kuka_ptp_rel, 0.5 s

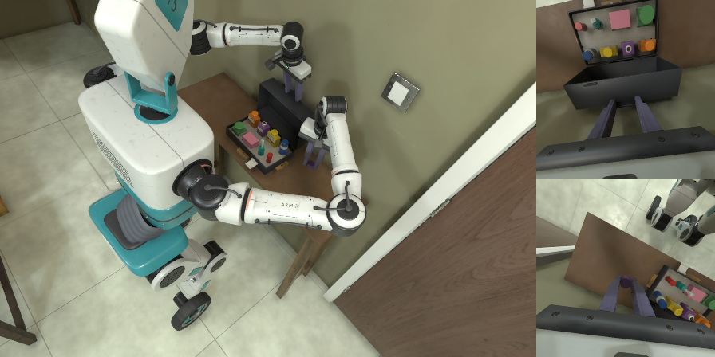R joints 103 56 -88 106 -81 98 -145, 446 -268 156, 5 1 -100, -27 96 0, 25. L joints 102 -2 -80 55 81 -94 52, 596 -28 213, 29 -2 -96, 7 100 0, 44. Torso joints 290. Base. Camera -204 -559 980, 48 33 -81, 71 -69 14

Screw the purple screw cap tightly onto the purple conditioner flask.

R: PTP_REL {A1 -0.03, A2 0.04, A3 0.00, A4 -0.02, A5 -0.01, A6 -0.02, A7 -0.06}
R: GRIP(0.0)
L: PTP_REL {A1 -0.35, A2 -1.80, A3 -0.21, A4 -4.28, A5 -0.56, A6 0.93, A7 -2.45}
L: GRIP(39.8)
